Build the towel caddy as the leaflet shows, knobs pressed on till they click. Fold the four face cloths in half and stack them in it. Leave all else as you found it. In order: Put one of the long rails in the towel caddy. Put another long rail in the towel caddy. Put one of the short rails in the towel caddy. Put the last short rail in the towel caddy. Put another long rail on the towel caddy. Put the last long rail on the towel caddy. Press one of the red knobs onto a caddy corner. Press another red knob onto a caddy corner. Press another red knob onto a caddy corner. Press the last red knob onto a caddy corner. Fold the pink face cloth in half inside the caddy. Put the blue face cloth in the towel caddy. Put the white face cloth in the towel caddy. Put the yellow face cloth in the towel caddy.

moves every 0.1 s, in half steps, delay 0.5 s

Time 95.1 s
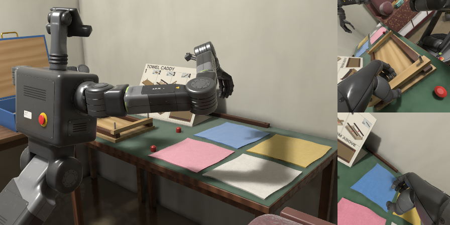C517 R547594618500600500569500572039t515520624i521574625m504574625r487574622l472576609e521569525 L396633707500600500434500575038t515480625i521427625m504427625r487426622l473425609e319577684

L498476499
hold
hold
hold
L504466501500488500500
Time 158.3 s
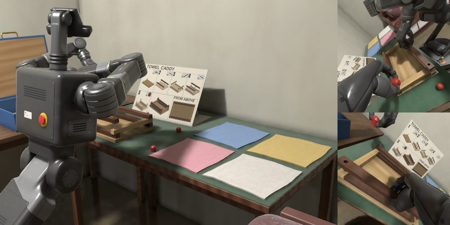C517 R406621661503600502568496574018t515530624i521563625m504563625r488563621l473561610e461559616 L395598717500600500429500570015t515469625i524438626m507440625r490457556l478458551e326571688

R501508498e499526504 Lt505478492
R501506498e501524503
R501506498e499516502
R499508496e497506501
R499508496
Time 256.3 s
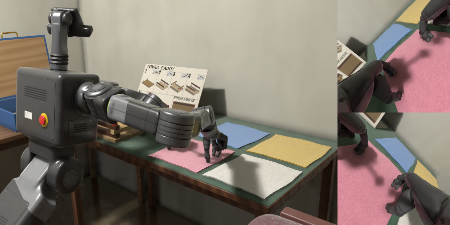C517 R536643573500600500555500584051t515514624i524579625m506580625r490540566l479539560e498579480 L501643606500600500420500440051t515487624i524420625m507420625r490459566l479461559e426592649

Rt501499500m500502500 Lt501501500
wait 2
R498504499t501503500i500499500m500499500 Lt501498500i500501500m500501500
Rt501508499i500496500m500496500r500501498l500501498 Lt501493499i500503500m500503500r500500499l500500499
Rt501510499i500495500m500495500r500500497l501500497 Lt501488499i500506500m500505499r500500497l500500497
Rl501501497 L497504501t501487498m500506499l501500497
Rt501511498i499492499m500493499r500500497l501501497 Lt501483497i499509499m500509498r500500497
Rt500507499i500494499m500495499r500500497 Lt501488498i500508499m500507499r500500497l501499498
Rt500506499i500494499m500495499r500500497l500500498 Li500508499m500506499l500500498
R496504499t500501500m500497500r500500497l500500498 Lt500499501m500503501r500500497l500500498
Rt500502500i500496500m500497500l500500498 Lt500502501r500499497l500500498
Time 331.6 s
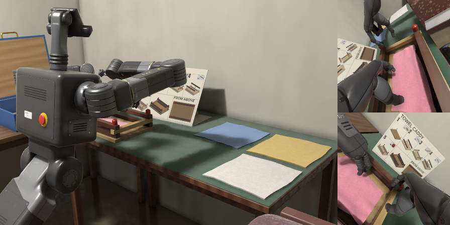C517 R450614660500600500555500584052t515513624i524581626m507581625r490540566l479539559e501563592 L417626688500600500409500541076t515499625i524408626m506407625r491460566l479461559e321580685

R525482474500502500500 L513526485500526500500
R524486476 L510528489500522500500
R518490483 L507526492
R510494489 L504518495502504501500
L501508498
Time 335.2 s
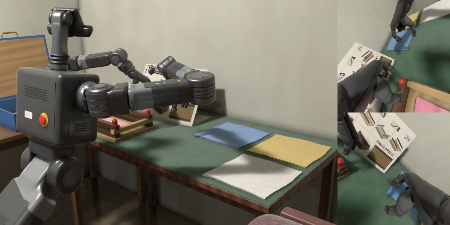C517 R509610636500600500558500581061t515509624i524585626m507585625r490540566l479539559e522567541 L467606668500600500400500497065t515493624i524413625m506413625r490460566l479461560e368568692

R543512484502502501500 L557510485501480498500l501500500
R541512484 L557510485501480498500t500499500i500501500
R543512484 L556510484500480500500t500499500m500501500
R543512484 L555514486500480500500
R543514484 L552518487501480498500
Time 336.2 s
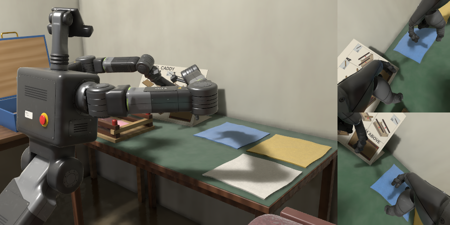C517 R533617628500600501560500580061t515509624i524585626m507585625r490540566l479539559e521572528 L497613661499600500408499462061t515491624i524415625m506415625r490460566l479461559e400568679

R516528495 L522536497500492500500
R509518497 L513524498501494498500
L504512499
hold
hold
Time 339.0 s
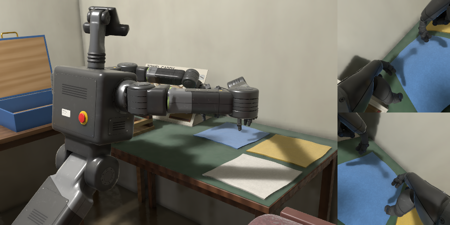C517 R580630626500600501560500580061t515509624i524585626m507585625r490540566l479539559e555575528 L548630661500600500416500446061t515491624i524415625m506415625r490460566l479461559e449576670

hold
hold
hold
hold
hold
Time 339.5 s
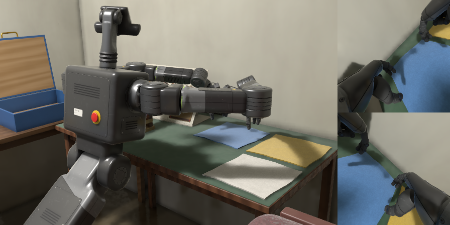C517 R587629626501600501560499580061t515509624i524585626m507585625r490540566l479539559e564575528 L555628661501600500416501446061t515491624i524415625m506415625r490460566l479461559e457575671

R498496499
hold
R498500499 L498500499
R496506501 L498506499
R496512501 L497514501
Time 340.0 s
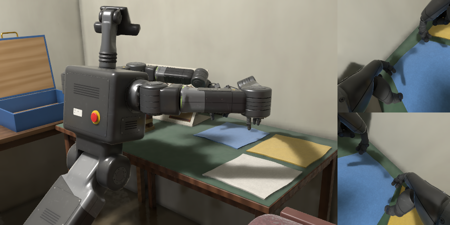C517 R588629627500600501560499580061t515509624i524585626m507585625r490540566l479539559e564575528 L555629661500600500416500446061t515491624i524415625m506415625r490460566l479461559e457576670

R496520501 L497522501
R497526501 L497526501
R497530501500502500500 L496530499
R497528501 L497528501e502528494
R496528501 L497528501e502536494
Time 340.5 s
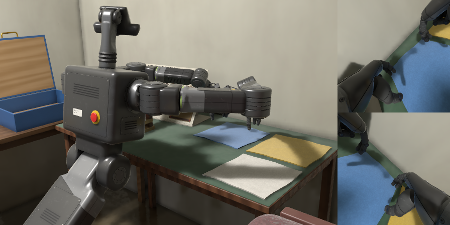C517 R588630627500600501560499580061t515509624i524585626m507585625r490540566l479539559e564576528 L555630661500600500416500446061t515491624i524415625m506415625r490460566l479461559e458576670

R497524501 L497528501
R498520499 L498522499
R498510499 L497510501
hold
hold
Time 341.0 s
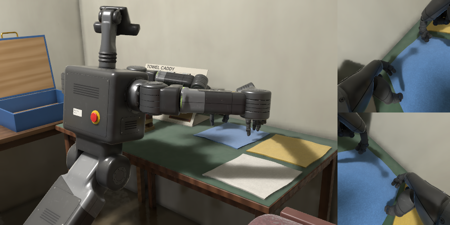C517 R588637627500600500560500580061t515509624i524585626m507585625r490540566l479539559e564578529 L555637662500600500416500446061t515491624i524415625m506415625r490460566l479461559e458581670

L498498499
R498498499
hold
hold
hold
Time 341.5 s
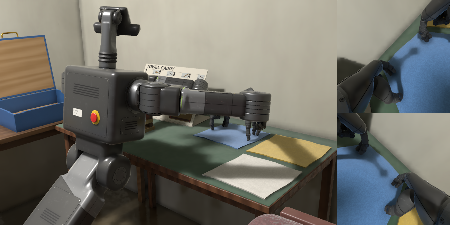C517 R588642627500600500560500580061t515509624i524585626m507585625r490540566l479539559e564580529 L555642662500600500416500446061t515491624i524415625m506415625r490460566l479461559e457585669

R496500499 L496500499
R496502499 L496502499
R498504499 L497506501
R498504499 L497504501
R498506499 L497506501
Lm501500500
Rm500499500
Li499500500
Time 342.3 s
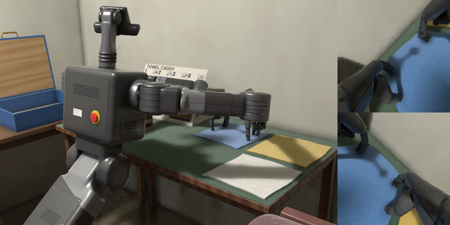C517 R588642627500600501560499580061t515509624i524585626m507585625r490540566l479539559e564580529 L555643662500600500416500446061t515491624i524415625m506415625r490460566l479461559e457586669

hold
Ri499500500 L496506499
R496506499
Rm499500500 L496504499t500499500
hold
Lt500499500m500500501
hold
Rt501501500
Ri501499500m500499501 Lt500498500i500502500m500501500
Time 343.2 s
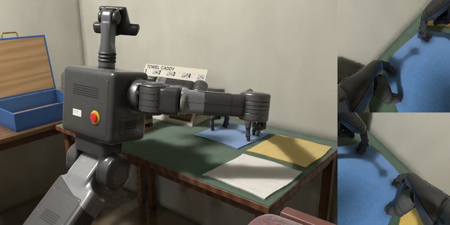C517 R588643627500600501560499580061t515509624i523584625m506585625r490540566l479539559e564580530 L555643662501600500416501446061t515491624i524415625m506415625r490460566l479461559e458586669

Rt501505500i500498500m501498500 Lt500496500m500502500r500500499
R498504499t501512500i500495500m500495500r500500498l500500498 Lt500490499i500505500m500505499r500500497l500500498
Rt501519499i500492500m500492499r500500497l501500497 Lt501484499i500508500m500508499
Rt501518498i500491499m500491498 Lt501483499i500508500m500508499r500500497l501500497
Rt501519497i499490499m500490498r500500497l501501497 Lt501483498i499510499m500509499r500500497
Rt501511498i499492499m500493499l500500498 Lt501490498
Rt501504500i500495500 Lt500496500i500505500m500504500
R497504497t500494501i501500500m500502501r500500502l500500502 L496504501t500506501i500500501m500499501r500500502l500500501
Rt500487502i500504501m500506502l500499504 Lt499511501i500497500m500496501r500499503l500500502
R497504497497500501500t499486502m500507502 L496504501499500502500t499512501i500496500m500495501r500499503
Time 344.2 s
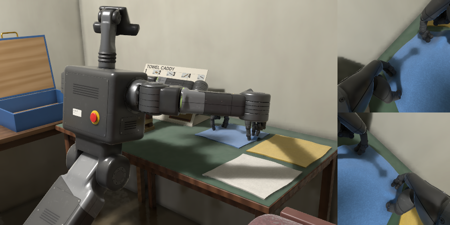C517 R588643627500600501560499580043t515520624i524579625m506578624r490540563l479539557e564580530 L555643662501600500416501446045t515481624i524420625m506421624r490460564l479461557e458586669

Rt499485501i500505500m500506501r500500502l500500502 L496506501t499512501i500496500m500495501r500500502l500500502
Rt499487501m500505501r500500502l500500501 Lt500510501i500496500m500495501r500500502l500500502
Rt500489500i500504500r500500502 Lt500509501m500495501
Rt500494500i500501500m500502501 Lt500506501i501498500m500497501
Ri500502500 Li501499501
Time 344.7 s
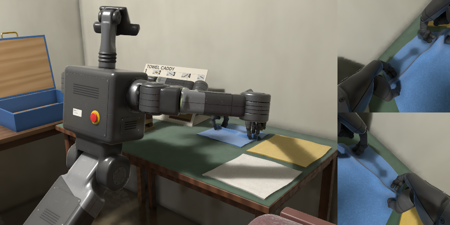C517 R588643627500600501560499580033t516526623i524575625m506574624r490540563l479539557e564580530 L556643662501600500416501446035t515476623i523425625m506425624r490460563l479461557e458586669

Rt500506500i500499500m500499500 Lt500500501m500499501
Rt501512499i500496500m500496499r500500498l501501498 L496504499t501494499i500502500m500502500r500500498l500500499
Rt501519498i499492500m500493499r500500497 Lt501489498i499504499m500504499r500500497l500500497
Rl501501497 Lt501491498l501500497
Ri500493499m500495499r500500497 Lm500504500r500500497
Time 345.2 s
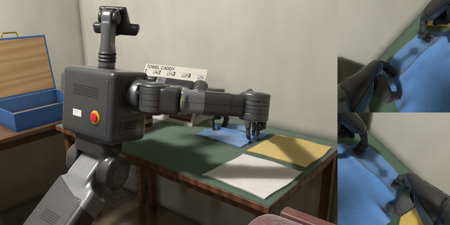C517 R588643627500600500560500580050t515513624i524579625m506578625r490540566l478539559e564580530 L556643662500600500416500446047t515485624i524422625m506422625r490459566l479461559e458586669

Rt500504500i500494499m500496500r500500497l500500498 Lt500493500i500505500m500504500r500500497l501499497
Rt500500501 L496504501t500494500m500504500
Rt500498501i500497500m500499501r500500499 Lt501488498i500508499m500507499r500500497
R497506497t500495501r500500502l500500502 L494506500t501489498i499509499m500507499r499500497l500500498
Rt499492502i500500501m500501501r500500504 Lm500506499l500500498
Rt499494502r500500505l500499504 Lt500496500m500504500r500499497
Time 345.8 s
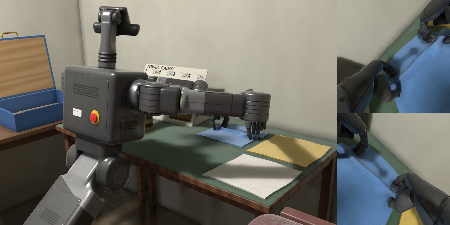C517 R588643627500600501560500580028t516530623i523574625m506572624r490540562l479540556e564580530 L556643662500600500416500446037t515477623i523424625m506425624r490460563l479461557e458586669

Rt499494501i500499500m500500501r500500502l500500502 Lt500499500m500503500r500499498l500499498
Rt499497501r500500502l500500502 L496506501t499501500
Rt499500500i500498500 Li500505500m500503500r500499499
Rt500505499i499496499m500498499r500500499l501500499 Lt499501501i500504500l500499499
Rt501510498i499494499m500495499r500500497l501500497 Lt500501501m500501500r500498499l500499500
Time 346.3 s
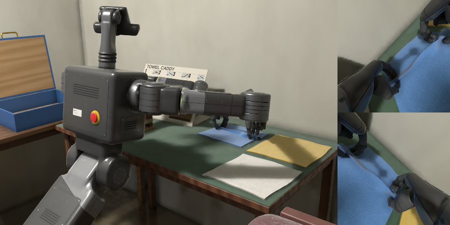C517 R588643627500600501560499580026t516529623i524571625m506570624r490540563l479540557e564580530 L556643662501600500416501446019t516465622i523430625m507432624r490460559l479460553e458586669

Rt501512497i499493498m500494498 L494508498m500501500r499499500
Rt502518494i499490498m500492497r500500497l500500497 Lt500497499i499505499m499503499
R497504495t501516494i499490498m500492497r500500497 Li499506499m499504499
R497504495t501514495i499490498m499492498l500500498 L494506498t500490497i499509498m499507498
Ri499491498m499493498r500500497l501501498 Lt501486495i499511497m500508497
Rt501513494i499490497m499491497l501501498 Lt502481492i499514496m500510496
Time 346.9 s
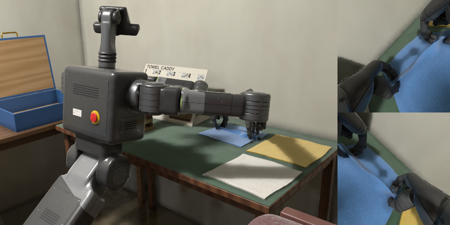C517 R588643627500600501560500580024t515530623i523569625m506569625r490540564l479539558e564580530 L556643662501600500416501446017t516465623i524432625m507434624r490458556l478458551e458586669

R497506495t501514494i499489497m500491497r500501497l500501498 Lm500509497
Rt501515493i498488496m500490496l500500498 Lt502485494i498512497m499509497r500499499
Rl500501498 L494506500i498512497m499509497
Rt501516493i498487496m500489496r499501499 Lt502485493m499510496
Rl500501499 Lt502484493i498514496m500511496
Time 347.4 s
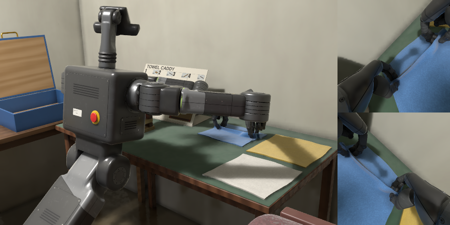C517 R588643627500600501560499580004t517544620i523563624m506562623r491540560l479540554e564581530 L556643662501600500416501446007t516459621i523436624m506439623r490457557l478458551e458586669

Rr499501499 Lt502483493
Rt501517492m499489496r500501499
Ri498486496 L494508500t502482492i498515495m499511495
Rm499488495r500502499
L494508500m499512495
Rt501518492
Ri498486495m499488495 L494506500t502481492
hold
Rt501519491 Lt502481491i497515495
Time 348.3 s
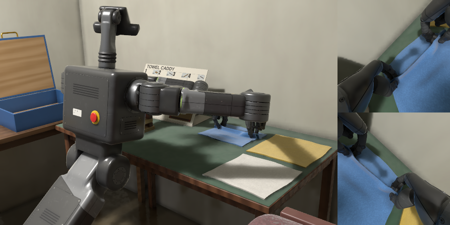C517 R588643627500600501560499580003t517544621i524562625m506561624r490542556l478542551e564581530 L556643662501600500416501446001t517456621i524439625m506441624r490457556l478458551e458586669

Lm499513495
Li497516494
hold
Lt502480490m500513494
R497504495 L494504500
R497496495 L492496499
R497486495 L492486498
R497472497 L494472500
R499460497m500487495 L496460501
R499454497 L495456503
R499456497498502499500t501519491i498485495 L496458501
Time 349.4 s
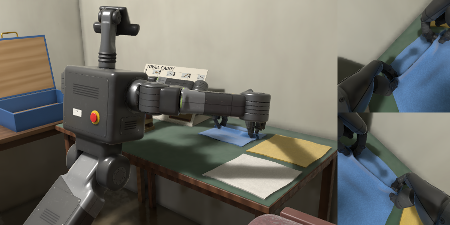C517 R587643627500600501560499580002t517544621i524562625m506561624r490543556l478542551e564581530 L556643662501600500416501446000t517456621i525439625m505442624r490457556l478458551e458586669

R496458499 L496458501
R496458499 L494458500501500503500
R497456497m498487494 L494458500
R497454497t501521491 L494456500e500472500
R497456497 L494458500
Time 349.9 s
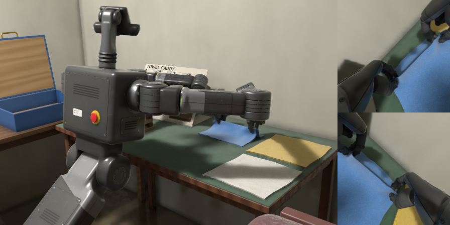C517 R587635627500600500560500580002t518544621i524562625m507560625r490543556l478542551e564578529 L555635662500600500416500446000t517456621i525440625m506442625r490457556l478458551e457583670

R496458499t501521490i497485495 L492458499
R494458498m500486493 L490460497
R492456498498498499500i497484494 L490458497
R493456496 L490458499
R491458495t501521489 L490458499
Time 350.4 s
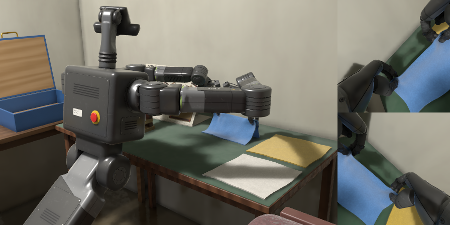C517 R587625626500600500561501579002t518544622i525561625m506560625r490543556l478542551e564575528 L555625661499600500416500446000t517456621i525440625m506442625r490457556l478458551e457577670

R491458495i496484494 L489458496
R490456497 L489460496500498500500
R490456497 L488460498
R490458497 L488458498e498474499
R491458495 L488458498e498472499
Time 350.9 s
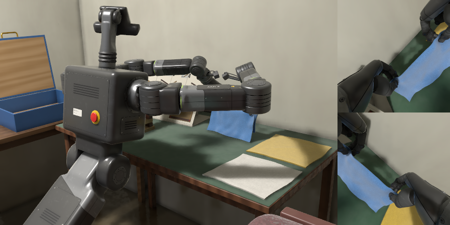C517 R586615626500600499560501580002t518544622i525562626m507560625r490543556l478542551e564572528 L553614661499600500416500446000t517456621i525440625m506442625r490457556l478458551e457572671

R491456495500498500500e498478499 L489458496
R490456497e498480499 L489458496i496516494
R492458498 L489460496
R492470498 L490470499
R496478499 L492480499
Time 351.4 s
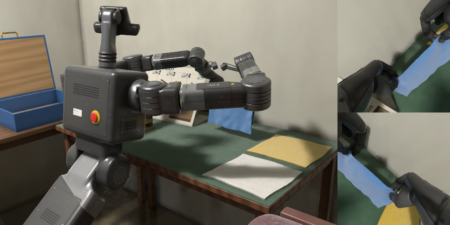C517 R584605625500600499560501580002t518544622i524562626m507560625r490543556l478542551e563569528 L551604660499600500416500445000t517456621i525440625m506442625r490457556l478458551e456567672

hold
L496496501500498500500
hold
hold
hold
